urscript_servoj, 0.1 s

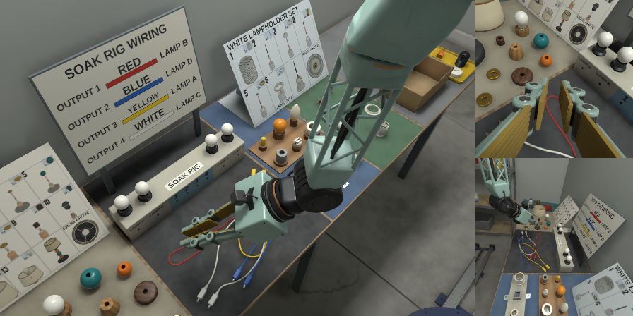R joints -28 49 126 -19 -45 2, 745 473 145, 53 55 -64, 72 -69 1, 19. Torso joints 156. Base. Camera 375 679 944, 46 -44 -78, -69 -72 0
servoj([-0.4897, 0.8563, 2.1965, -0.3392, -0.7927, 0.0285])
rq_move(227)
set_torso([0.156])
set_base([0.000, 0.000, 0.0000])

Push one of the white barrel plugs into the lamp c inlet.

servoj([-0.4045, 0.8875, 2.1643, -0.6886, -0.8160, 0.0728])
set_base([0.000, 0.000, 0.0002])
